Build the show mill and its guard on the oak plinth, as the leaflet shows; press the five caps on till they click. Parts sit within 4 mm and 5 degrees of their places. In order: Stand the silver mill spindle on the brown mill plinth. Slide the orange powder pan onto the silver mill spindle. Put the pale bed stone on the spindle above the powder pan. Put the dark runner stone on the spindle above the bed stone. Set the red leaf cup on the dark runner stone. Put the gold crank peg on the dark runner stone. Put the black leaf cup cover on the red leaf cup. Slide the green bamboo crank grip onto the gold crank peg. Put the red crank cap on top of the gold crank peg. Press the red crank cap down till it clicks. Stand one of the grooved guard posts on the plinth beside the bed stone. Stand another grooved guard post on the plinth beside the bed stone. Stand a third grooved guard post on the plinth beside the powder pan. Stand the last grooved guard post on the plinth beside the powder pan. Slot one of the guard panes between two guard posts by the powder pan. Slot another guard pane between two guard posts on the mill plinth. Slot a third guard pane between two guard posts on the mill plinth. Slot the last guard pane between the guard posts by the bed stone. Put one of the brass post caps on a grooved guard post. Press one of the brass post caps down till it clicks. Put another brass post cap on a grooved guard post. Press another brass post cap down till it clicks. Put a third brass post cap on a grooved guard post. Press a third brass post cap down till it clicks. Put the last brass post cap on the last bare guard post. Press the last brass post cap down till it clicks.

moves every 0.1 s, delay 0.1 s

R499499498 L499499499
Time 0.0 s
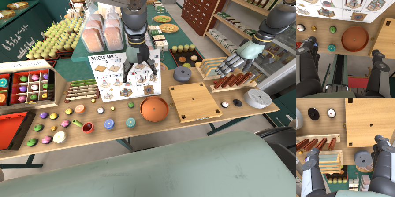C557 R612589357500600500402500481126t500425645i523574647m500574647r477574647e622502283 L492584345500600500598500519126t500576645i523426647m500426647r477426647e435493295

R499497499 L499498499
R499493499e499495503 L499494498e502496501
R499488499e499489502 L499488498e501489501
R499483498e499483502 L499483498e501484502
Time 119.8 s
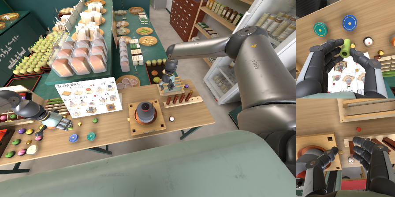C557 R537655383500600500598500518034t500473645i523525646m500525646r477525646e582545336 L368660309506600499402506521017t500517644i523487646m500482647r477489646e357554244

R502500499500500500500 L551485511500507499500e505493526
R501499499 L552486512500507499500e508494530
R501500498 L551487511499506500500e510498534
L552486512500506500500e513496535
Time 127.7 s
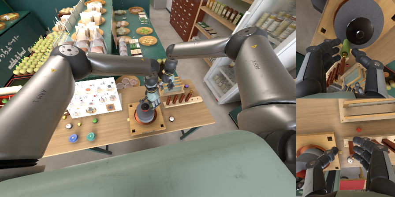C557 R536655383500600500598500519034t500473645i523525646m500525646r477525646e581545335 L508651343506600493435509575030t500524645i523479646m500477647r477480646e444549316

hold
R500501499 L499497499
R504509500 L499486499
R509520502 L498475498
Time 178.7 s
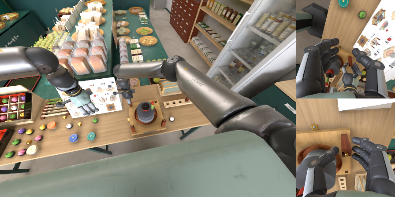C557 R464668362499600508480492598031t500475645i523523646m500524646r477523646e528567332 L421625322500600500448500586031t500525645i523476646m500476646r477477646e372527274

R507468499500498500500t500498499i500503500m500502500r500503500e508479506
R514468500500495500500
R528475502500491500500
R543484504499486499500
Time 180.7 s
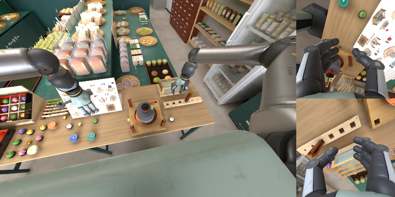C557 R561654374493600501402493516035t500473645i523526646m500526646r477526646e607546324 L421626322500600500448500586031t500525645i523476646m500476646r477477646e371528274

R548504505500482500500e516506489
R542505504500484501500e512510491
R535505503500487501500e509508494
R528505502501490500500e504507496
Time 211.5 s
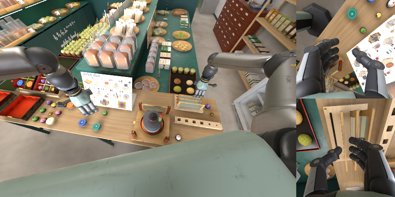C557 R601666375499600492485492402016t500482645i523516647m500516647r477516646e614554319 L421625322500600500448500586031t500525645i523476646m500476646r477477646e371527274

R500499499
hold
R499500499
R498506499500501500500
R497512499
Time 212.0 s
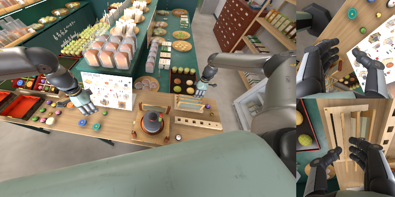C557 R601667376499600492484492402016t500482645i523516647m500516647r477516646e614554319 L421625322500600500448500586031t500525645i523476646m500476646r477477646e371527274

R497514499
R498514499t500502500i500498500m500498500r500499500
R499512498t500505500i500495500m500495500r500495500
R500509498i500495500
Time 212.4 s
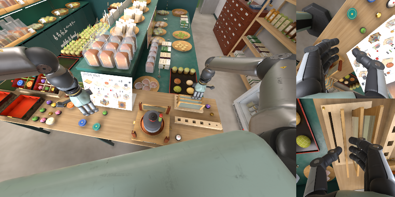C557 R600673376499600492484492402015t500483645i523516647m500515647r477515646e612558320 L421625322500600500448500586031t500525645i523476646m500476646r477477646e371527274

R500504499t500505500i500495500m500495500r500495500
Rt500505500i500495500m500495500r500495500
Rt500505500i500495500m500495500r500495500
R500499498t500505500i500495500m500494500r500495500
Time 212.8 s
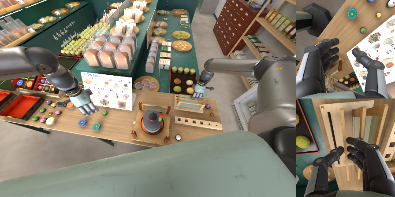C557 R600675376499600492484492402004t500488645i523510647m500510647r477510647e611559321 L421625322500600500448500586031t500525645i523476646m500476646r477477646e371527274

Rt500501499i500499499m500499499r500499499
Rt500512494i500494497m500494497r500494497
Rt500523487i500488494m500488494r500489494
Rt500530481i500484492m500484492r500485492
Rm500484492r500485493
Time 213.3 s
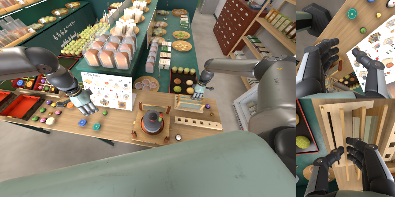C557 R600675376499600492484492402001t500489645i523508646m500508647r477508646e611559321 L421625322500600500448500586031t500525645i523476646m500476646r477477646e371527274

Rt500528483
Rm500484492r500485493
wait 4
R498498499
hold
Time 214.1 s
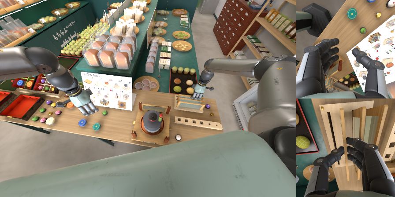C557 R600675376499600492484492402000t500490644i523508646m500508646r477508646e611559321 L421625322500600500448500586031t500525645i523476646m500476646r477477646e371527274

hold
hold
R500486499
R499473499
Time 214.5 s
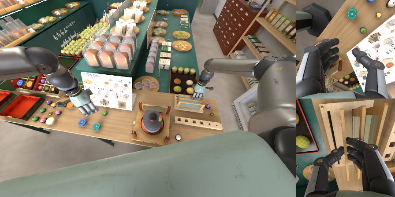C557 R600675375499600492484492402000t500490644i523508646m500508646r477508646e611559321 L421625322500600500448500586031t500525645i523476646m500476646r477477646e371527274

R496463500500499500500
R489458501500497500500
R476460505501493500500
R464465507501488500500
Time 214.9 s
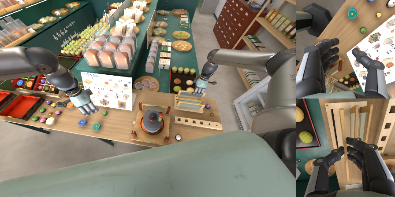C557 R596659377499600493487493401000t500490644i523508646m500508646r477508646e614552319 L421625322500600500448500586031t500525645i523476646m500476646r477477646e371527274

R455471506500486500500e480482515
R451475503500485500500
R450478497500483500500
R451479490500483501500
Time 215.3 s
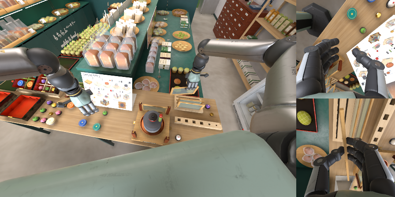C557 R577648379501600494509494401000t500490644i523508646m500508646r477508646e608545323 L421626322500600500448500586031t500525645i523476646m500476646r477477646e371528274

R451480485501483501500
R451483480501482500500
R452485477500482500500
R453487476500483500500e478489510
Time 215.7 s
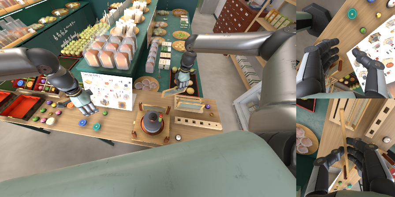C557 R556640373502600495535495407000t500490644i523508646m500508646r477508646e602540327 L421626322500600500448500586031t500525645i523476646m500476646r477477646e371528274

R453490476500483500500
R452491475500482500500
R452493475500482500500
R452495476500482501500e464489511
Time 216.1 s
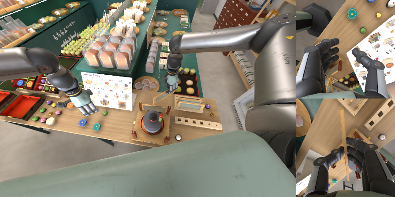C557 R535636362504600496559495419000t500490644i523508646m500508646r477508646e593536331 L421625322500600500448500586031t500525645i523476646m500476646r477477646e372527274

R453497475499482501500e458486510
R454497475499481500500e459488508
R455497474500481500500
R457498474500482500500
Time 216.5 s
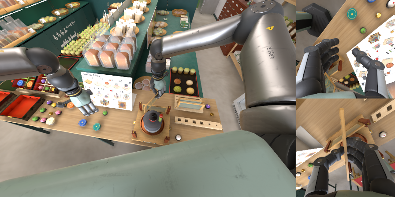C557 R514635352505600497579494439000t500490644i523508646m500508646r477508646e576531335 L421625322500600500448500586031t500525645i523476646m500476646r477477646e372527274

R459498474500482500500
R460499473499482500500
R463500474499483500500
R468501477499484500500
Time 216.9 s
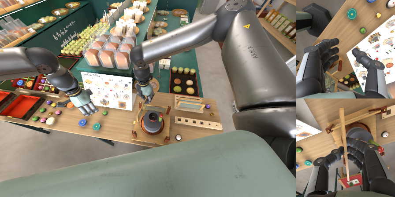C557 R496634341507600498593493463000t500490644i523508646m500508646r477508646e559530337 L421625322500600500448500586031t500525645i523476646m500476646r477477646e372527274

R474501481500487500500
R479501485500490500500
R485500489500493500500
R491500493500496500500
